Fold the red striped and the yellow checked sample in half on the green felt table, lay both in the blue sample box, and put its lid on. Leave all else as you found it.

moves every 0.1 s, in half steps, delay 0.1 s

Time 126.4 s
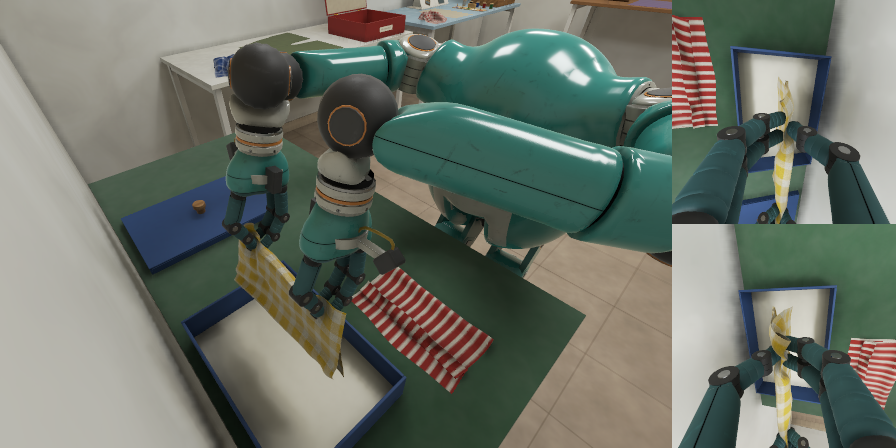C540 R470590348484598485572522566000t500490645i512504647m488505647e473556427 L499590316484597485428478434000t500511646i512495647m488494647e579548308

hold
hold
R500500500
hold
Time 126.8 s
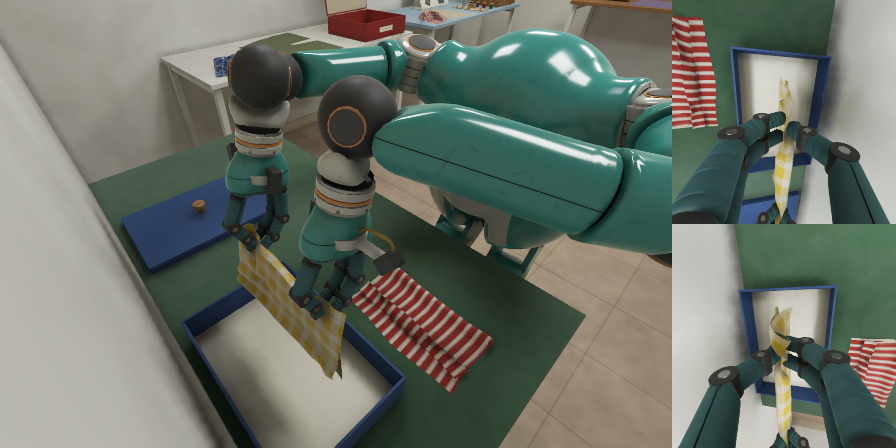C540 R470590347484598485572522566000t500490645i512504647m488505647e473556427 L499590316484597485428478434000t500511646i512495647m488494647e579548308

hold
hold
hold
L500500500 B498498500
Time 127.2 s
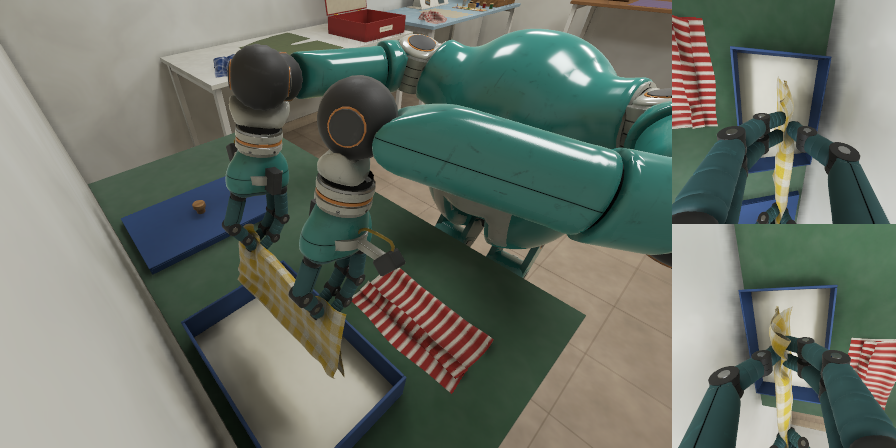C540 R470590347484598485572522566000t500490645i512504647m488505647e473556426 L499590316484597485428478434000t500511646i512495647m488494647e579548308

B496497500
B495496500
hold
B502502500
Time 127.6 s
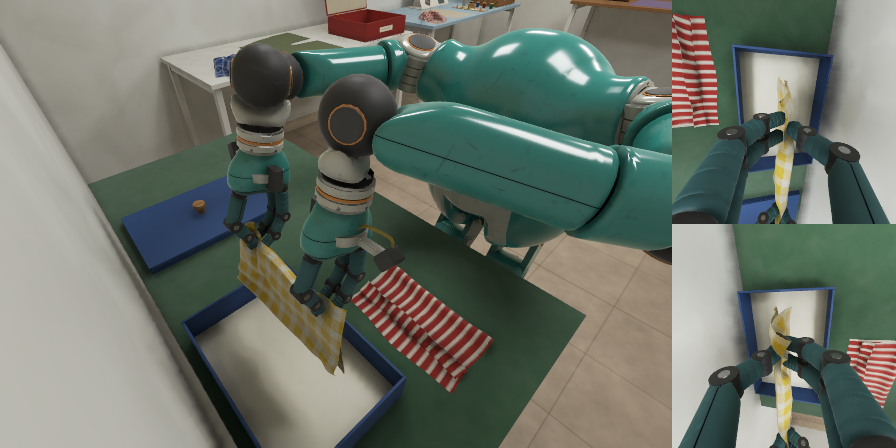C540 R470590349484598485572522566000t500490645i512504647m488505647e473556428 L499590318484597485428478434000t500511646i512495647m488494647e579548309

hold
hold
hold
hold
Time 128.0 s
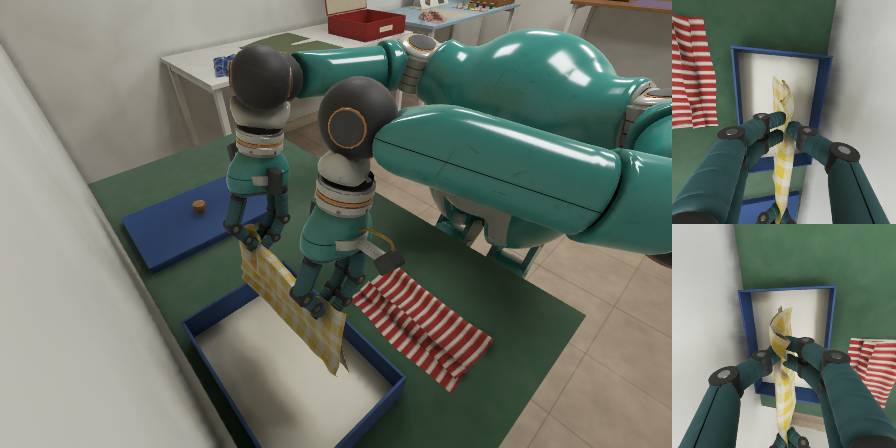C540 R470590347484598485572522566000t500490645i512504647m488505647e473556427 L499590316484598485428478434000t500511646i512495647m488494647e579548308

hold
R500502497
hold
hold
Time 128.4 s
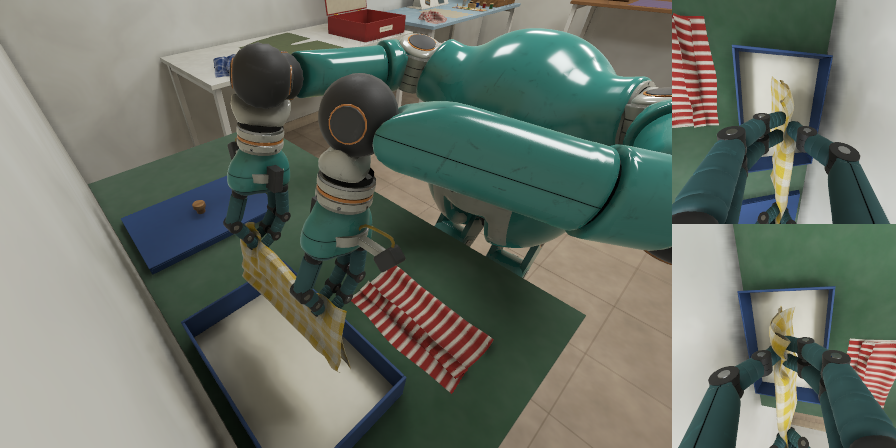C540 R470590348484598485572522566000t500490645i512504647m488505647e473556427 L499590317484597485428478434000t500511646i512495647m488494647e579548309

hold
hold
hold
hold
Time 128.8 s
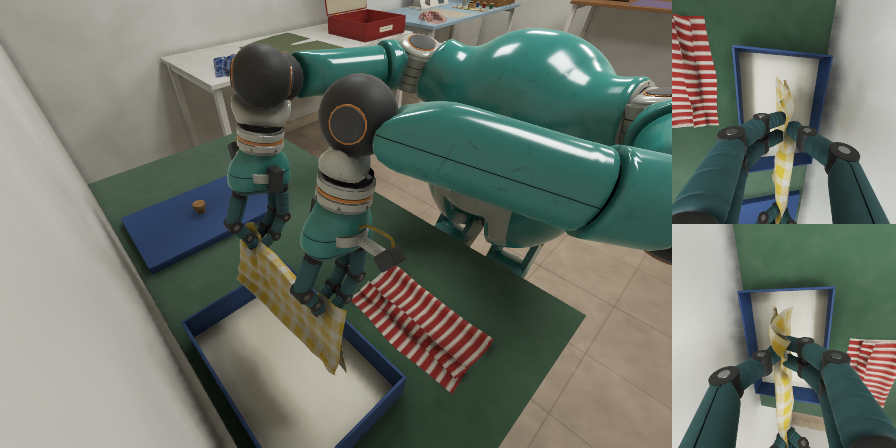C540 R470590348484598485572522566000t500490645i512504647m488504647e473556427 L499590317484597485428478434000t500511646i512495647m488494647e579548309

hold
hold
hold
hold
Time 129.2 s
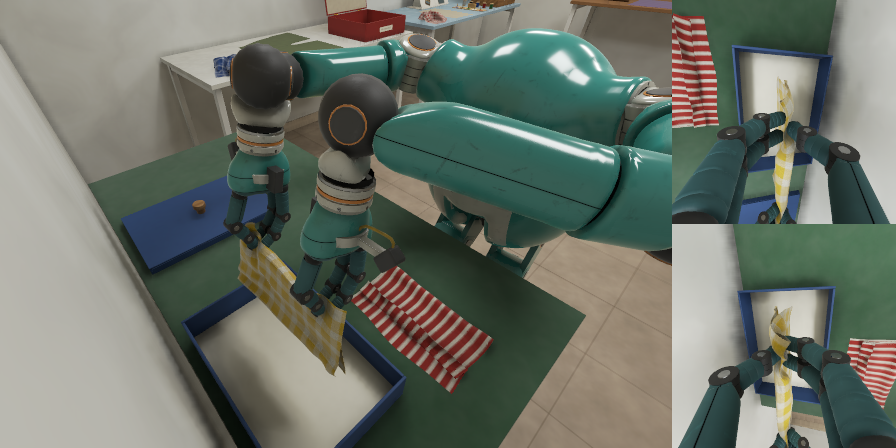C540 R470590348484598485572522566000t500490645i512504647m488504647e473556427 L499590317484597485428478434000t500511646i512495647m488494647e579548309

hold
hold
hold
hold
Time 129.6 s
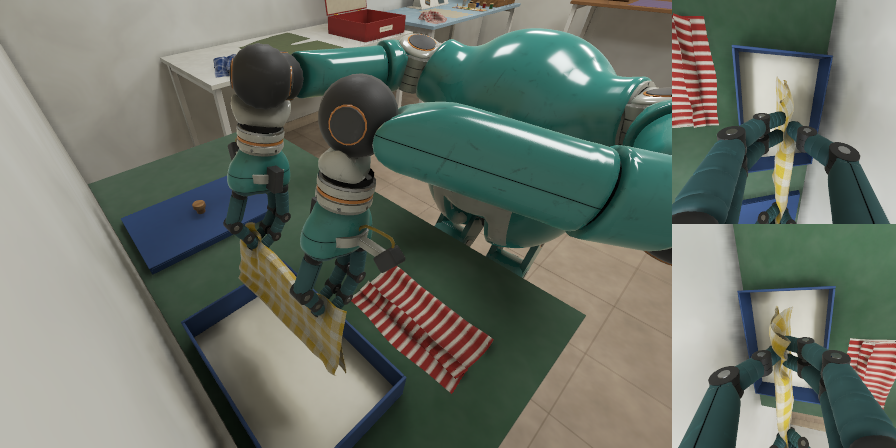C540 R470590348484598485572522566000t500490645i512504647m488504647e473556427 L499590317484597485428478434000t500511646i512495647m488494647e579548309

R491516481497500503500 L490516478497500503500
R480532460495500506500 L479534457495502506500
R472544448493500507500 L472546445493502507500
R467544444492502509500 L467544444492500509500
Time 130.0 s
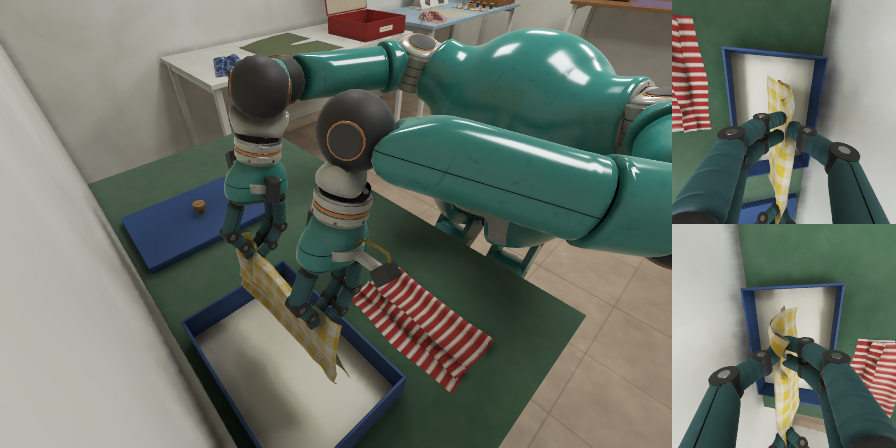C540 R468593344482597483572525565000t500490645i512504647m488504647e474558425 L497593313482597483428475435000t500511646i512495647m488494647e579550308

R461544448493502507500 L463546448493500507500
R458546454493500507500 L458546454495500506500
R464554465 L464552465496500504500
R475560480497500503500 L476560479497500503500
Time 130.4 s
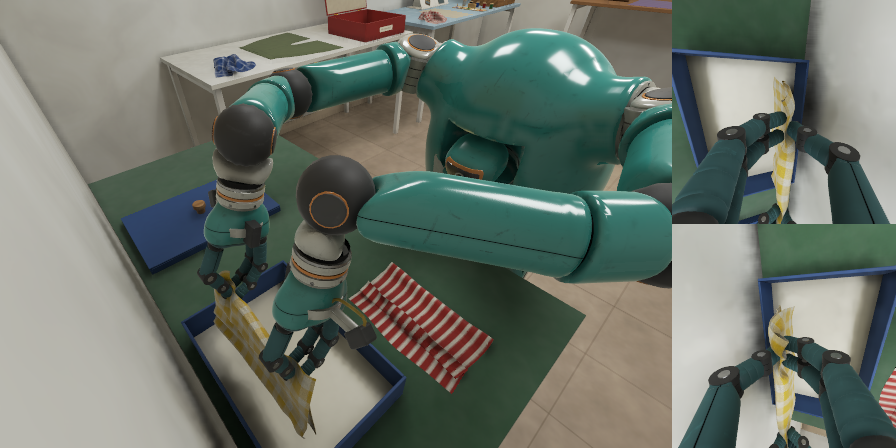C540 R460603333477595479571531564000t500490645i512504646m488504647e478562418 L489603301477595479429469436000t500511646i512495647m488494647e576555310

R494560495 L494560495
R509558508500500500500 L510560509500500500500
R521558519503500497500 L521556519503500497500
R527554527503500497500 L527554524
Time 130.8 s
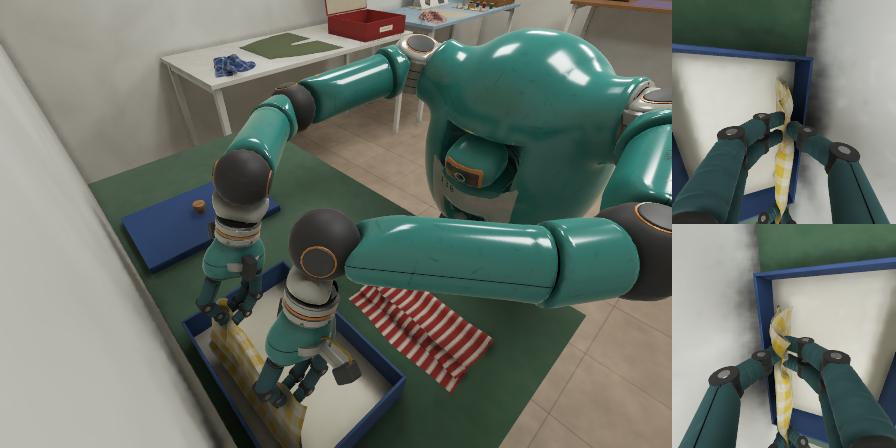C540 R458616331476595478570532564000t500490645i512504646m488504647e479569417 L487616299476595478430468437000t500511646i512495647m488494647e575562310

R531548528503500497500 L533548527503500497500
R534546531503500494500 L537546531504500496500
R536544532504500496500 L537544531505500494500
R534542534504500496500 L536544532504500496500
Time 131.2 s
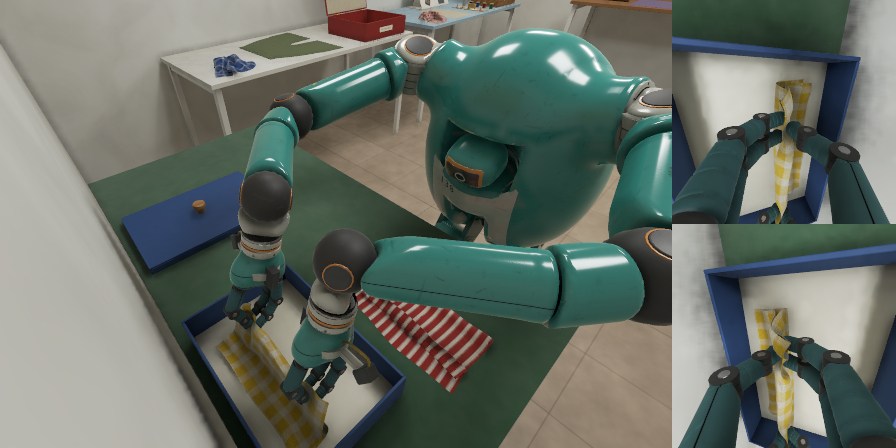C540 R464626336478595480571530564000t500490645i512504646m488504647e477575422 L492626304478595480429470436000t500511646i512495647m488494647e579567307

R531538531504500496500e493516520 L533540529504500496500
R528532525504500496500 L528532525
R516520515 L518518513
L507508504501500499500
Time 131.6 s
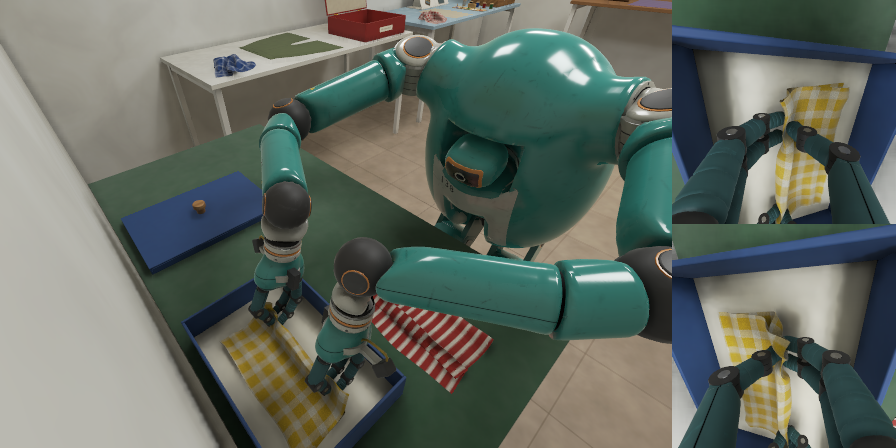C540 R472635343481597483572525565000t500490645i512504646m488504647e475579427 L500635311481597483428474435000t500511646i512495647m488494647e583571305

hold
hold
R500498500i500491496 L500498500
Rt500506496i500497497m500497497 Lt500493496i500504497m500505497
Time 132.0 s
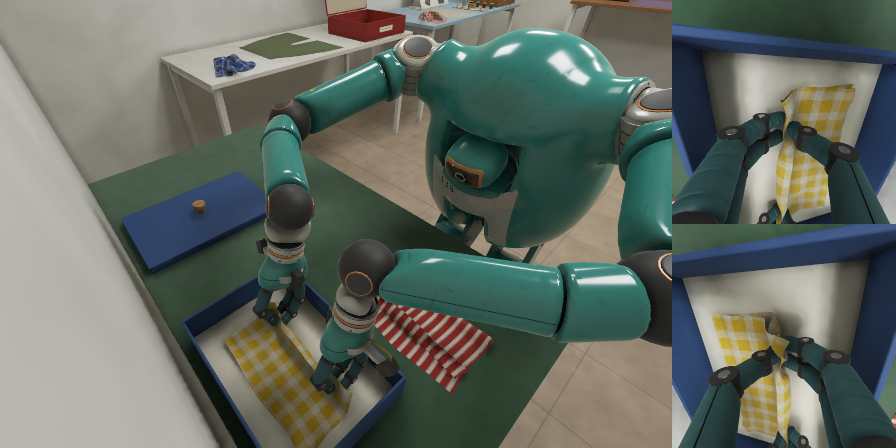C540 R473636344482597483572525565000t500490645i512504646m488504647e475580427 L501636312482597483428475435000t500511646i512495647m488494647e584572305

R500498500t500496499i500508499m500508499 Lt500503499i500493499m500494499
R500498500t500489500i500515500m500516500 L499498499t500510500i500486500m500486500
Rt500487501i500517501m500517501 Lt500512500i500484500m500485499
R500498500t500490501i500512501m500512501 Li500489501m500489500
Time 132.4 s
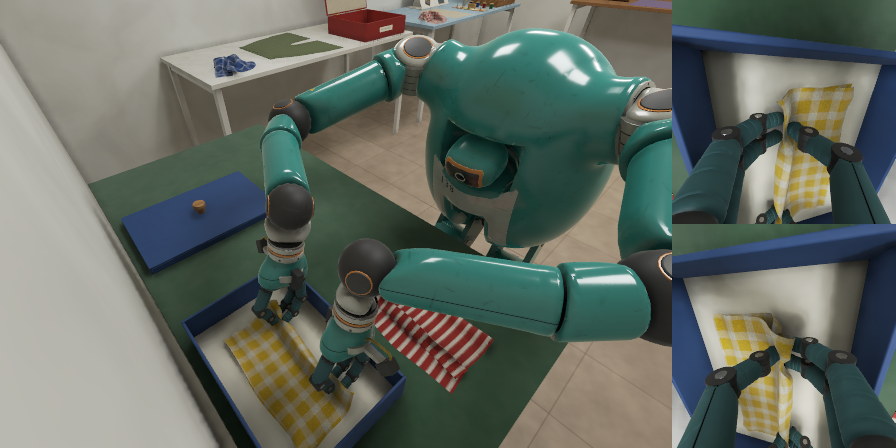C540 R473636344482597484572525565006t500487644i512510645m488510646e475580427 L501636312482597483428475435007t500513645i512490646m488489647e584572305

Rt500496500m500505500 Lt500504500m500495500
Ri500501500
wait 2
L501500501
L501498501
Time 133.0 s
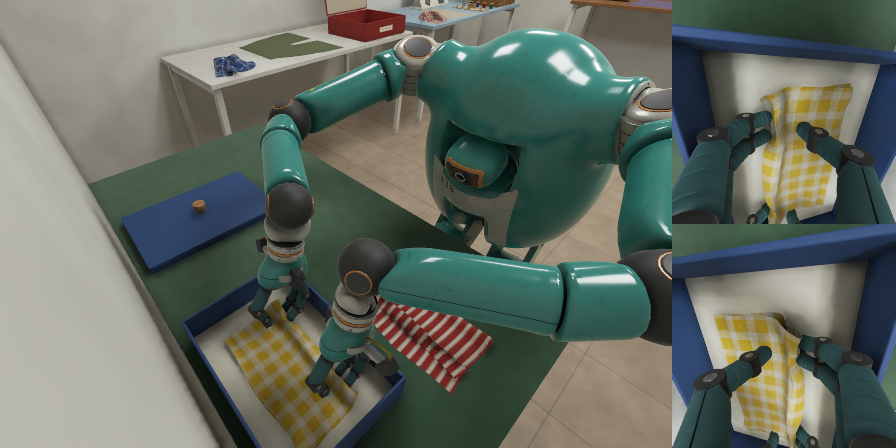C540 R472636344482597483572525565026t500478645i512521646m488521646e475580427 L501636312482597483428475435026t500522645i512479647m488479647e583572305

hold
hold
hold
R500466500t500495500i500505500m500505500 L500466500t500505500i500495500m500495500
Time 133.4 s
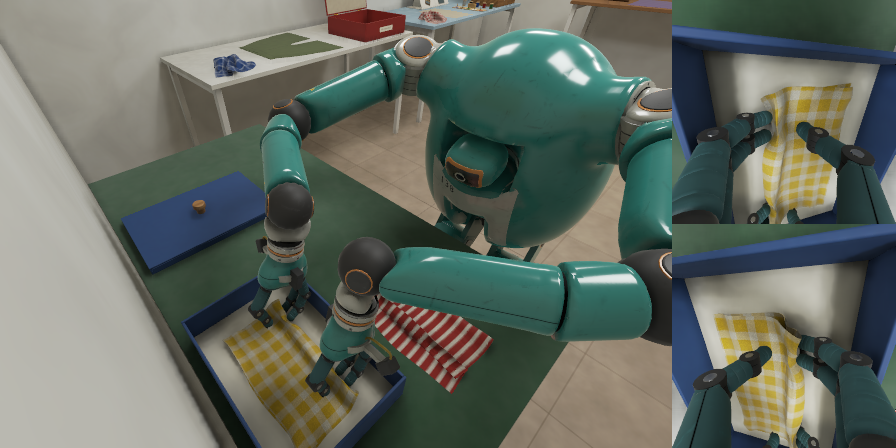C540 R473636344482597483572525565026t500478645i512521646m488521646e475580427 L501636312482597483428475435026t500522645i512479647m488479647e584571305

R503432500 L501432501
R519410506501500499500 L517412508501500499500m500496500
R541418518504502496500 L540420515504500496500
R567444528505502494500 L566444525505500494500
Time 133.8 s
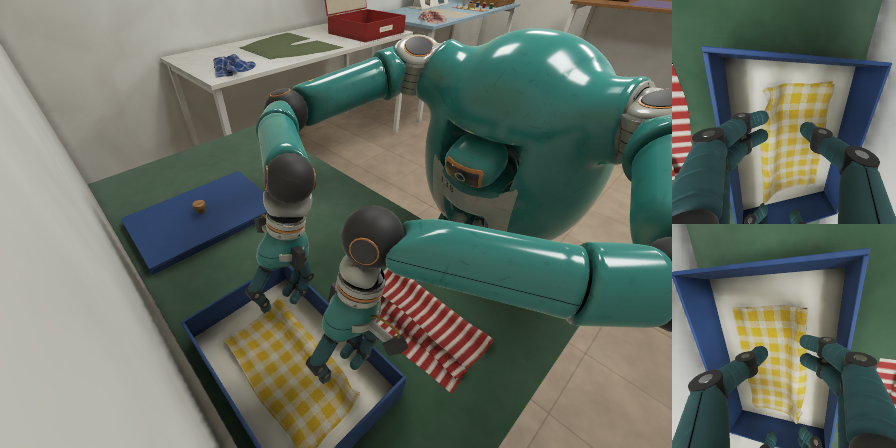C540 R474624344482597484572524565035t500473645i512525647m488525646e474574427 L503624313482597483428476435035t500527645i512475647m488475647e585565304

R588476537507500493500 L588476534508500491500
R600494539508500491500 L600494539509500490500
R601498540509502490500 L601500540509502490500e562490476
R603500541509502490500e506502487 L601502540509502490500e561488480
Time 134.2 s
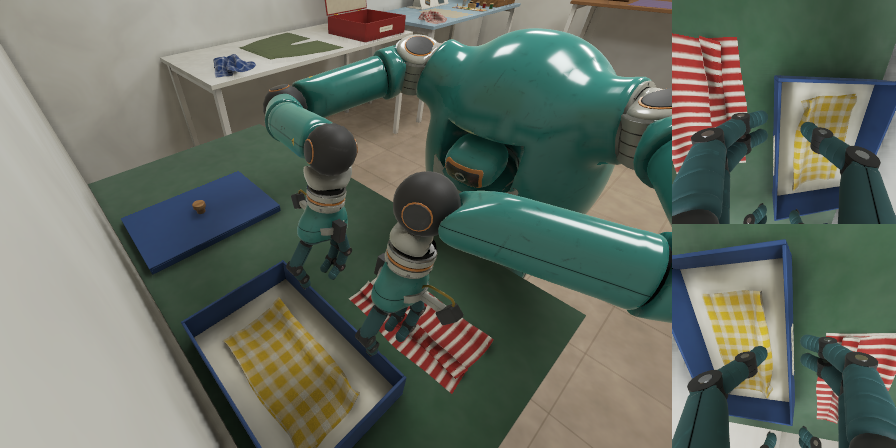C540 R495616353488599489574517565036t500473645i512526647m488526647e474572427 L523616321488599489426484435036t500527645i512474647m488474647e596561298

R601500540509500490500e505482486 L598500540509500490500
R600500539509500490500e509482481 L598500540509500490500
R601504540509502490500e514500475 L600506539509500490500
R597514539508502491500e517512472 L595514538508500491500
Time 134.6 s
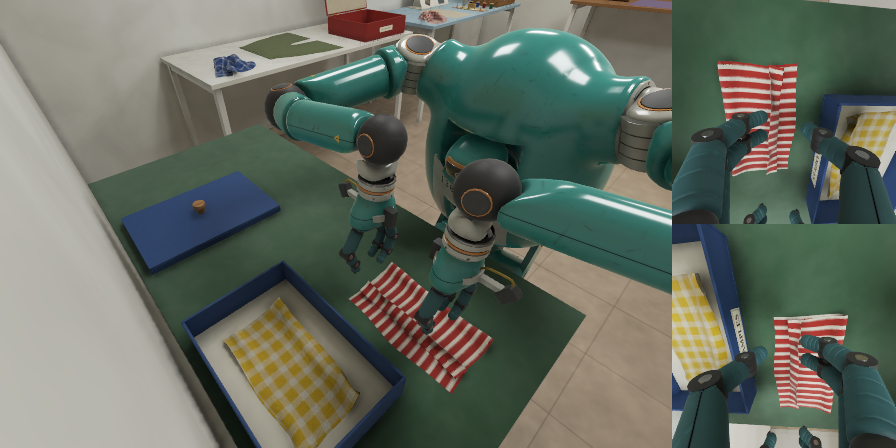C540 R514616360494600494575509566036t500473645i512526647m488526647e475570424 L542616329494600494425491434036t500527645i512474647m488474647e610559294

R587526535508500491500e514502475 L587526535508502491500
R565536526e512504481 L565538526507502493500
R540540515503500497500e509514490 L540542515
R517530508 L517530508
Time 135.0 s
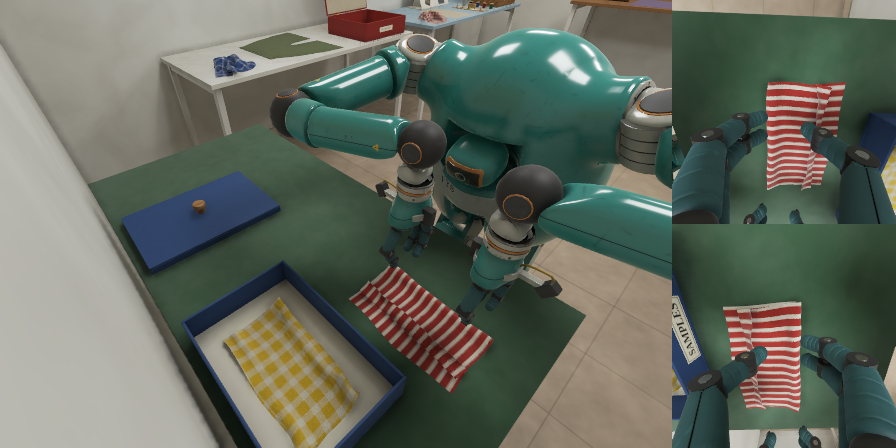C540 R532621368498600499576502566036t500473645i512526647m488526647e479571418 L560621336499600499424499435036t500527645i512474647m488474647e621560293

R504510501500500497500
hold
L500500500
hold
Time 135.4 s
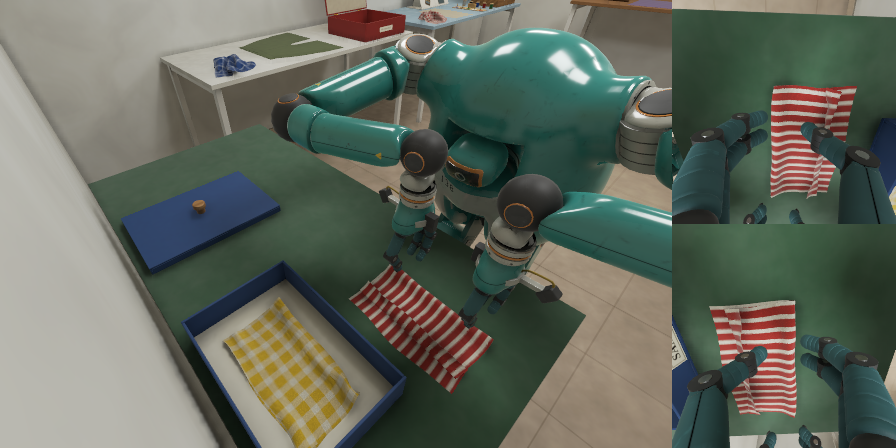C540 R535625369500600500576500565036t500473645i512526647m488526647e479574418 L562625337500600500424500435036t500527645i512474647m488474647e622561293

hold
hold
R500498500
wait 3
R499524501 L499524501
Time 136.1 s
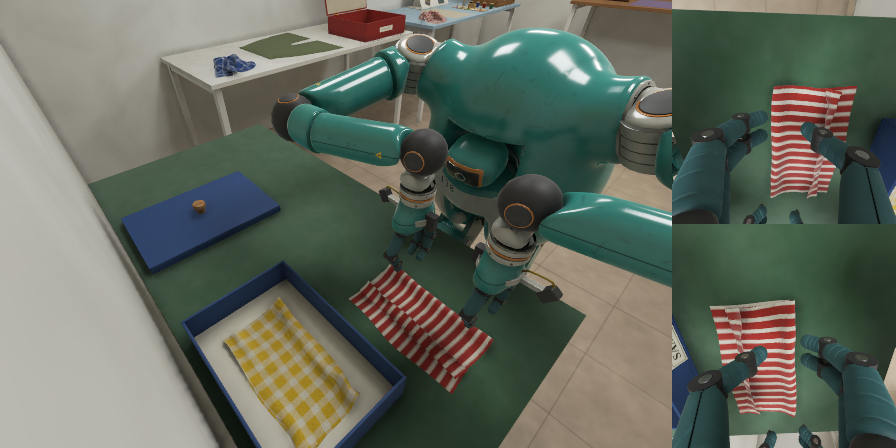C540 R535625369500600500576500565036t500473645i512526647m488526647e479573418 L562625337500600500424500435036t500527645i512474647m488474647e622561293

R496548504 L499548504500498500500
R496560504 L499558504
R496556504 L497554503
R499548504501498501500 L499546504
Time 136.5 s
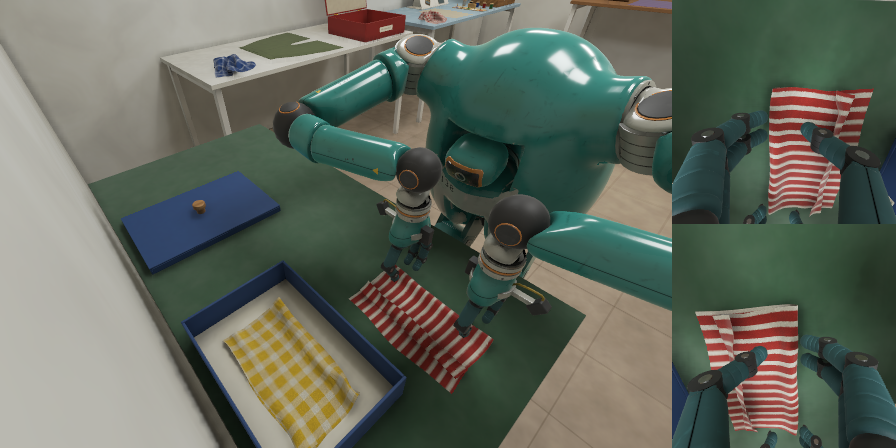C540 R534635369500600500576500565036t500473645i512526647m488526647e479578420 L562635337500600500425500434036t500527645i512474647m488474647e621566293

R499536504 L499534504
R499518501 L501520501500498500500
hold
hold
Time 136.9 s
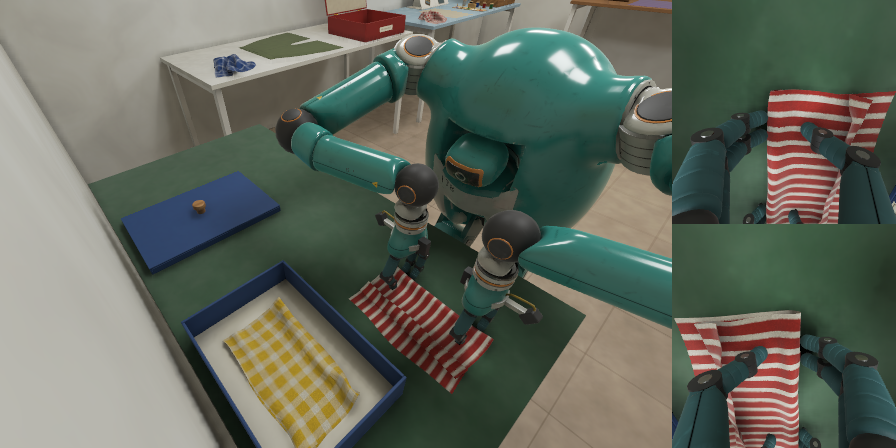C540 R534641370500600500575500566036t500473645i512526646m488526647e480582421 L562640338500600500425500434036t500527645i512475647m488474647e620571294

R500502500t500500501 L500504500
Rt500503501i500496500m500496500 Lt500497501i500504500m500504500
R497504497t500504500i500495500m500495500 L497504497501500499500t500496500i500505500m500505500
R496506496t500505500 L496504496
R496506496t500505500i500495500m500495500 L496504496t500495500i500505500m500505500
R494506497i500495500m500495500 L496504496i500505500m500505500
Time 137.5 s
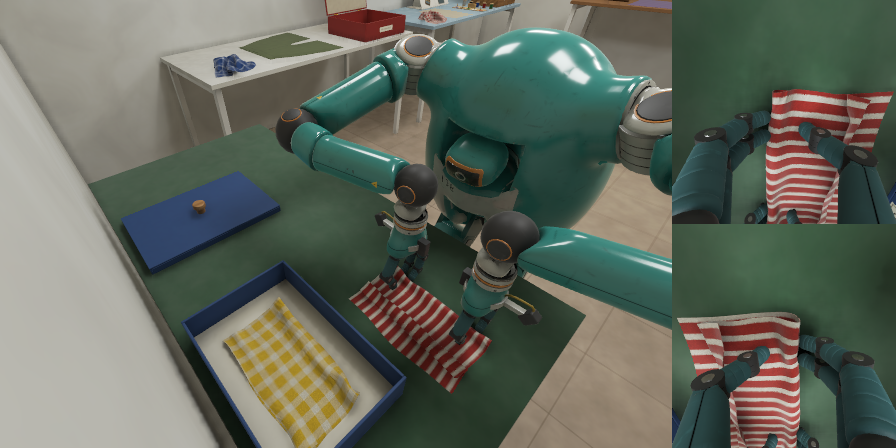C540 R533641369499600500575501566029t500476645i512522646m488522647e480582421 L561640338500600500425500433029t500524645i512478647m488478647e620571294

R494506497t500504500m500495500 L496504496t500496501m500505500
R496506496t500504500i500495500m500495500 L496504496t500496501i500506500m500505500
R496506496t500504500i500495500m500495500 L496504496t500496500i500506500m500505500
R496506496t500504500i500495500m500495500 L496504496t500495500i500506500m500505500
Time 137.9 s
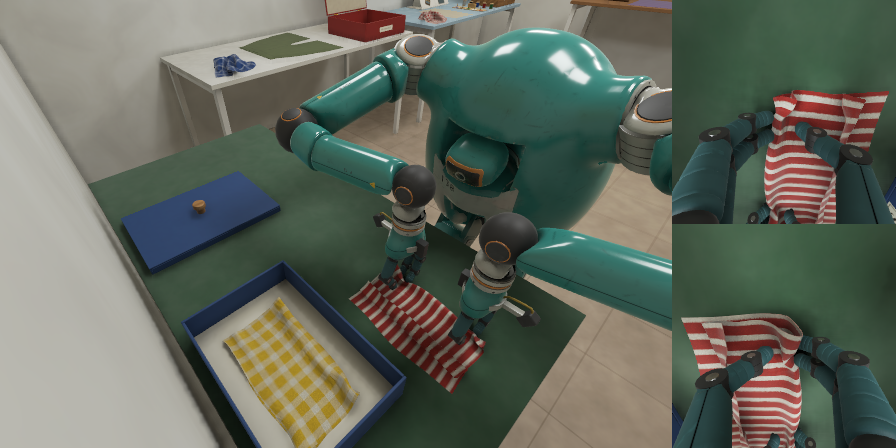C540 R533641369499600500575500566021t500480645i512519647m488518647e480582421 L561640337500600500425500433021t500520645i512482647m488483647e620571294

R494506495500500500500t500504500i500495500m500494500 L496504496t500495500i500506500m500506500
R493506493t500505500i500495500 L494504495t500495500i500506500m500506500
R491506495i500495500m500493499 L496504496t500495500i500506500m500500499
R490508493t500504500i500495500m500492499 L496504496t500495500i500506499
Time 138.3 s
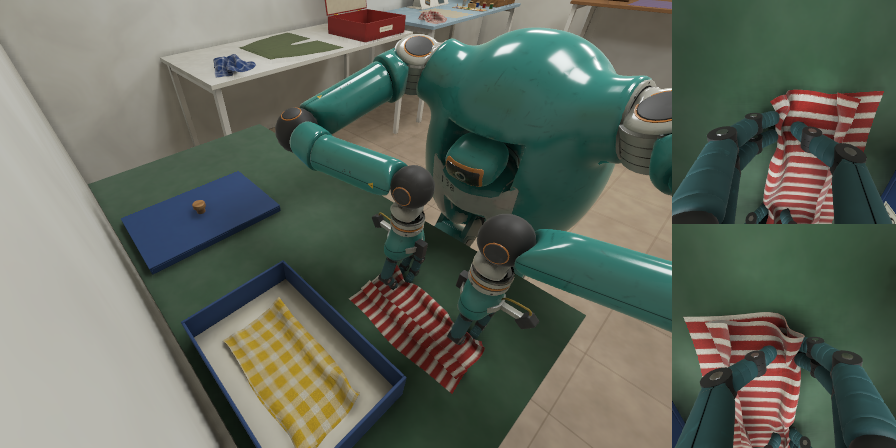C540 R532640368500600500575500566015t500484645i512513647m488519648e480582421 L560640336500600500425500433010t500515645i512488647m488487647e620571294

Rt500505500i500495500m500492499 Lt500495500i500507499m500498500
Ri500495500 Lt500495500i500507499
Rt500505500i500494500 Lt500497500i500507499
Rt500505500i500494499 Lt500500499i500507499
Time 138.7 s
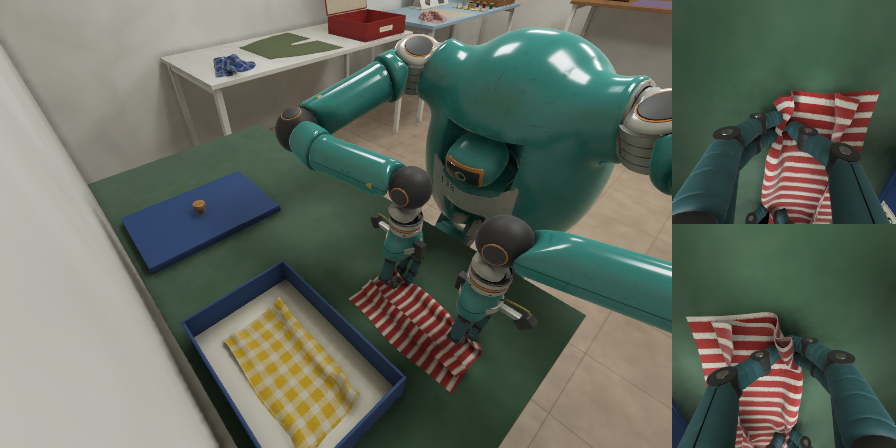C540 R532640368501600500575499566008t500488645i512508647m488519648e479582421 L559640335500600500425500433006t500512646i512491647m488485647e619571294

Rt500505500i500494499m500491498 Li500508499
Rt500505500 Lt500496499i500504498m500502499
Rt500503500i500498499m500498499 Lt500491497i500507497m500505498
R497508497t500505498i500493498m500495498 Lt500487495i500510495m500509497
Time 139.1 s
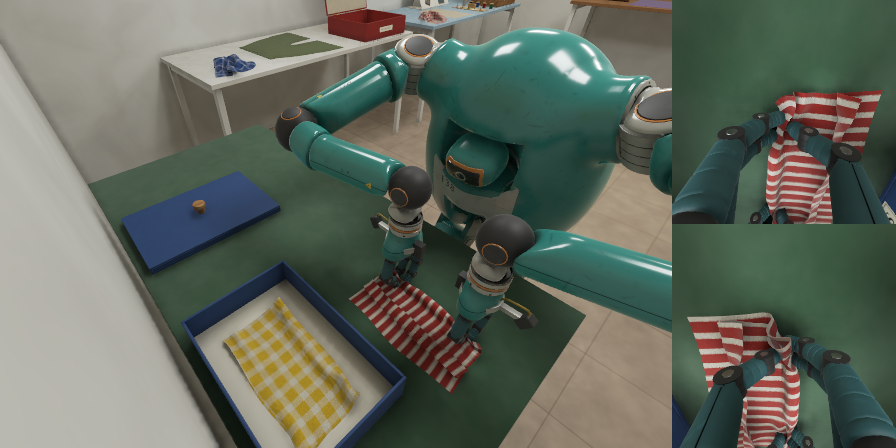C540 R531640368500600500575500566001t500493646i512506648m488515647e479582421 L559640336500600500425500434005t500512646i512494648m488486647e619571294

R497506497t500509496i500489496m500491497 L497502497t500487494m500509496
R496502499t500513493i500486494m500488496 L498498496i500511495m500509497
R493494496 L497490494i500511495
R490482493t500512494 L494480492
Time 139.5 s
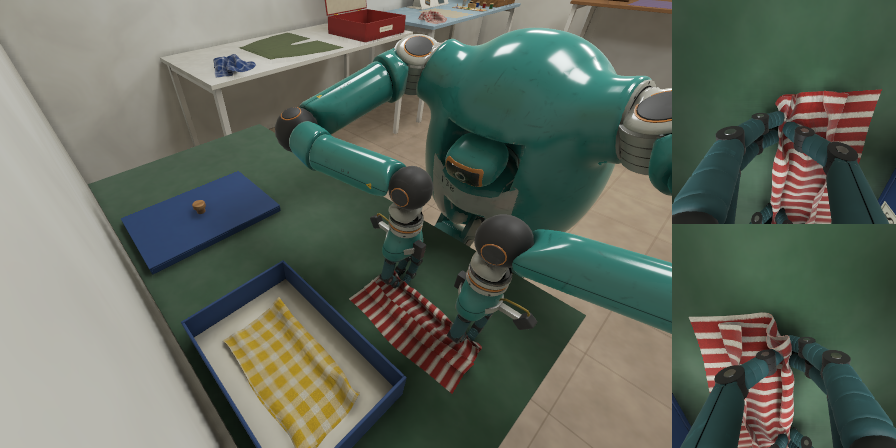C540 R531640367500600500575500566000t500494646i512506648m488511646e480582421 L559640336500600500425501434000t500507644i512493647m488488646e619571294

R487466488 L485466487
R481458483 L479458481
R472454475 L472452475
R469454472 L469454472
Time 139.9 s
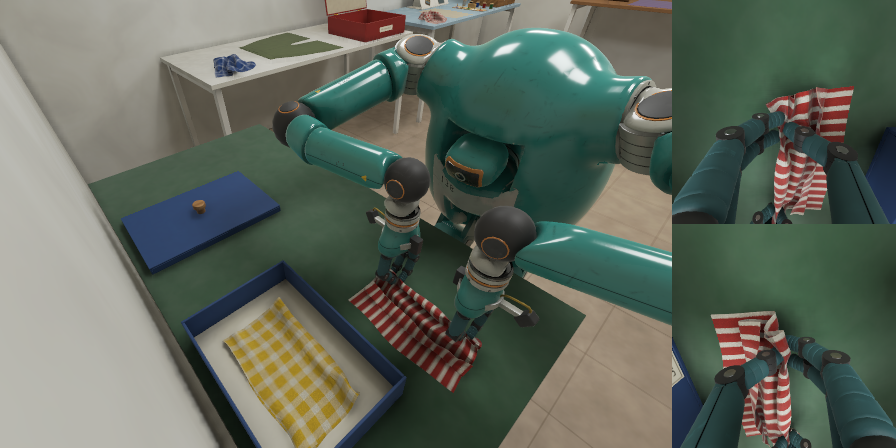C540 R528634365500600500575500566000t500495645i512506648m488510646e479578420 L556633333500600500425500434000t500507644i512494647m488489646e618567293

R478472483 L478472483
R491490495 L491492495
L500500500
hold
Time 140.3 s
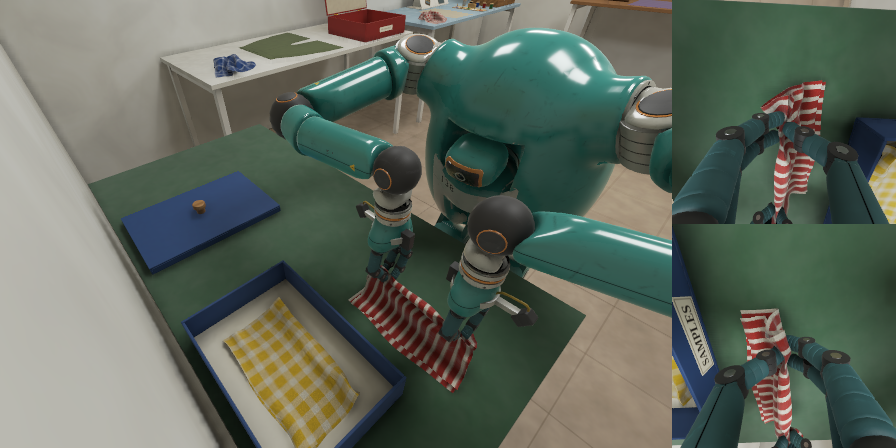C540 R524627361500600500575500566000t500495645i512506648m488510646e478574420 L552627329501600500425501434000t500507644i512494647m488489646e616564293

hold
R500502500
R500504500
hold
hold
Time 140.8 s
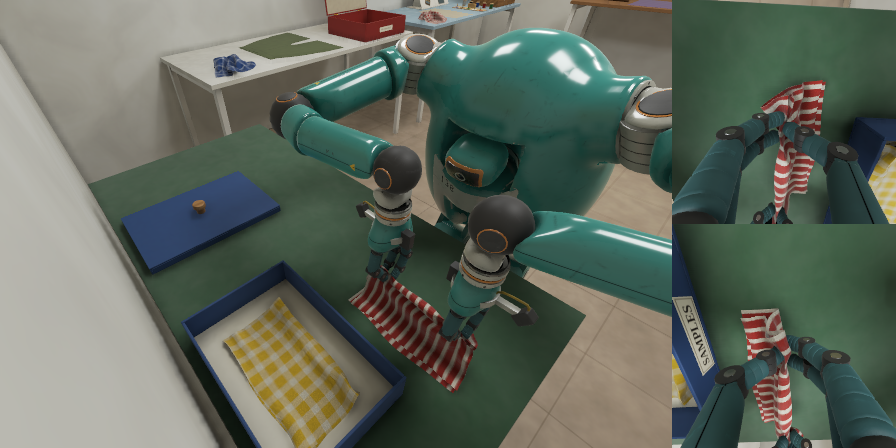C540 R524628361500600500575500566000t500495645i512506648m488510646e478574420 L552627329500600500425500434000t500507644i512494647m488489646e617564293

hold
R494474495499500501500 L494474495499500501500
R488446489497500503500 L487446488497500503500e499466499
R482422484496500504500 L482422484496500504500e497454500
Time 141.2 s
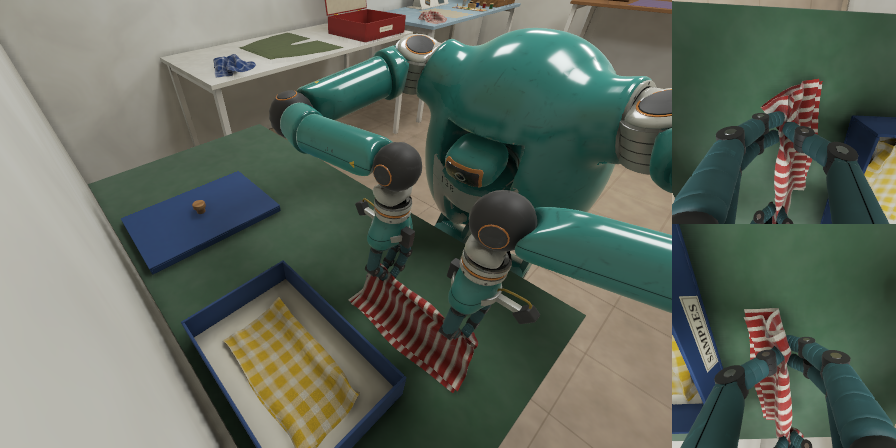C540 R523626361499600500575501566000t500495645i512506648m488510646e478573420 L551625329500600500425500434000t500507644i512494647m488489646e617564293

R482410484496500504500 L482412484495502506500e499454501
R484400485495500506500 L484402485495500506500
R485402489495500506500e501422499 L484404488495500506500
R468412487495500506500e499416510 L467412486495500506500
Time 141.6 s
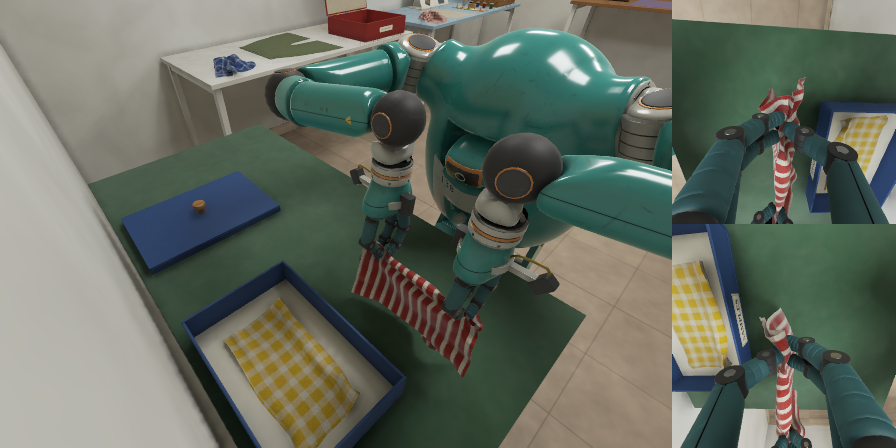C540 R519604357495600496575507566000t500495645i512506648m488510646e478561418 L547604325495600496425494434000t500507644i512494647m488489646e616553294

R445428483495500506500 L447428481493500507500
R421456477495500506500 L422456478493500507500
R405482474496500507500 L407482475493500505500
R399496471496498507500 L401496472493500505500
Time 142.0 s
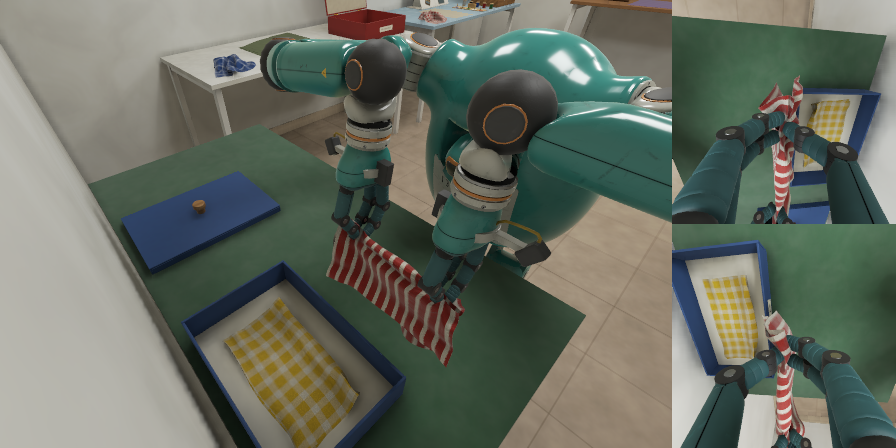C540 R506591353491599491574512566000t500495645i512506648m488510646e477549421 L534591321490599492426487434000t500507644i512494647m488489646e608547296

R399500471493498507500 L401498472493498507500
R401500472493500507500 L402500474493498507500
R404500475495500506500 L404502475493500507500
R414502476495500506500e499496504 L414502476495500506500
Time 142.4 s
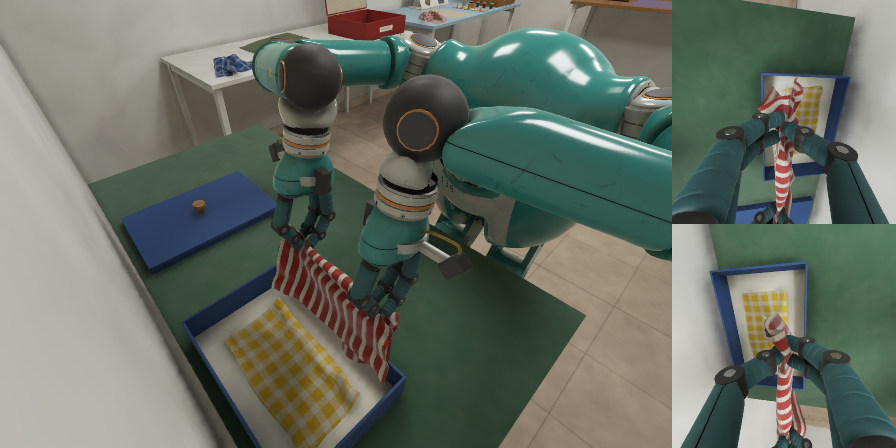C540 R484590347486598488573518566000t500495645i512506648m488510646e475549424 L513590315487598488427482435000t500507644i512494647m488489646e592548301

R430502480 L430502480495500506500
R460498488497500503500 L460500488
R487500496 L486500495
L499500499
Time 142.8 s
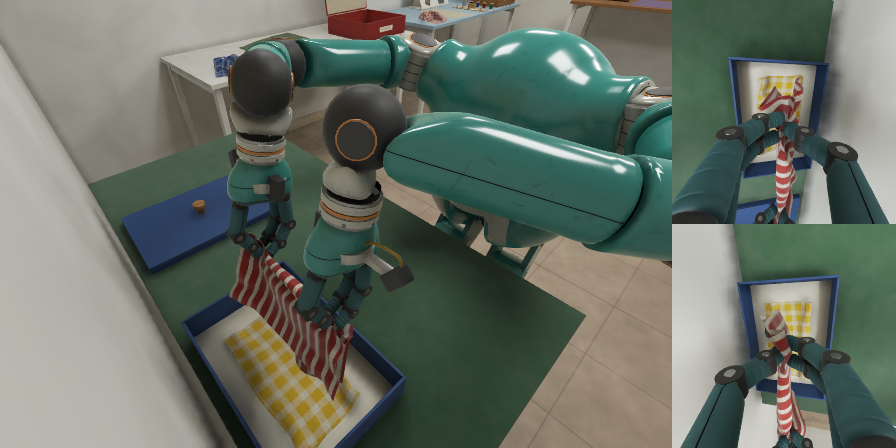C540 R472590343485598486573521565000t500495645i512506648m488510646e475549424 L501590312485598486427479435000t500507644i512494647m488489646e581548307

R501500501499500501500
hold
hold
hold
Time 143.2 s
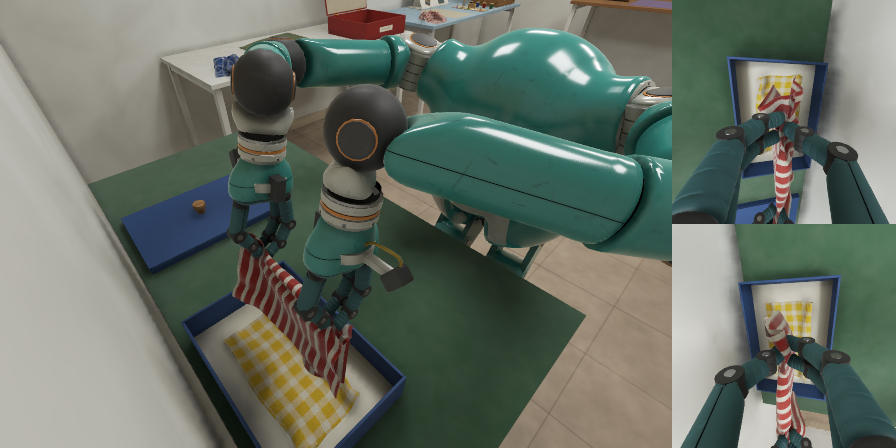C540 R472590343484598485573522565000t500495645i512506648m488510646e475549425 L500590312484598485427478435000t500507644i512494647m488489646e581548307

hold
hold
R501498499
hold
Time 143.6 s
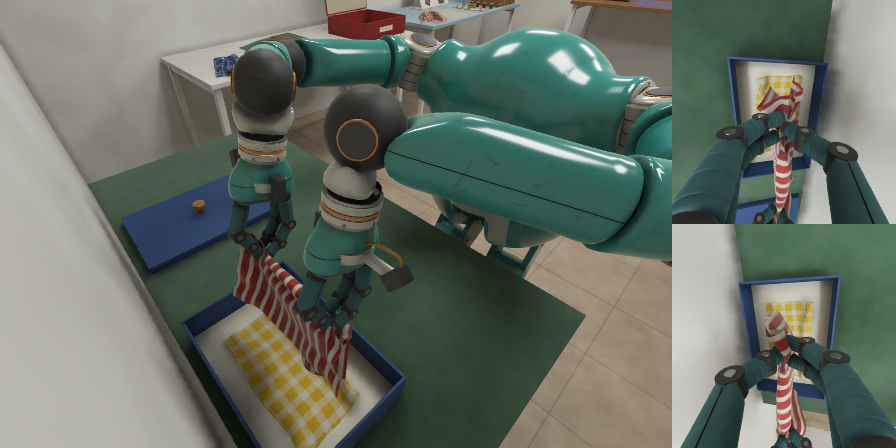C540 R472590343484598485573522565000t500495645i512506648m488510646e475549425 L500590312484598485427478435000t500507644i512494647m488489646e581548307

hold
hold
hold
hold
